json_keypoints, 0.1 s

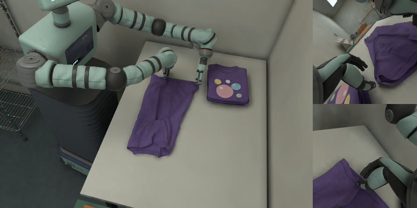R 422 226 25, 4 -15 -99, -27 95 -15, 17, tips 12 25 104, 18 54 105, 3 54 105. L 592 241 63, 4 -18 -98, -23 96 -18, 43, tips 12 -12 105, 18 -67 106, 3 -68 105. Base. Camera 804 -663 1018, -27 55 -79, 90 44 0
{"right": {"points": [416.5, 243.6, 143.4, 426.4, 208.5, 27.6, 416.6, 243.4, 22.0], "thumb": [12.4, 24.8, 104.5], "index": [17.9, 53.9, 105.3], "middle": [3.2, 54.2, 105.2]}, "left": {"points": [587.1, 261.7, 180.9, 585.0, 270.8, 57.1, 599.7, 210.4, 68.6], "thumb": [12.3, -11.6, 104.5], "index": [17.9, -67.3, 105.6], "middle": [3.4, -67.5, 105.5]}, "base": [0.0, 0.0, 0.000]}

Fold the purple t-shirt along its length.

{"right": {"points": [417.5, 244.1, 145.2, 426.6, 211.8, 28.2, 415.5, 251.2, 23.7], "thumb": [12.4, 22.4, 104.4], "index": [17.9, 56.2, 105.1], "middle": [3.2, 56.2, 105.3]}, "left": {"points": [587.2, 261.6, 181.2, 585.1, 270.8, 57.5, 599.9, 210.2, 69.0], "thumb": [12.4, -11.3, 104.5], "index": [17.9, -67.5, 105.6], "middle": [3.4, -67.6, 105.4]}, "base": [0.0, -0.1, 0.000]}
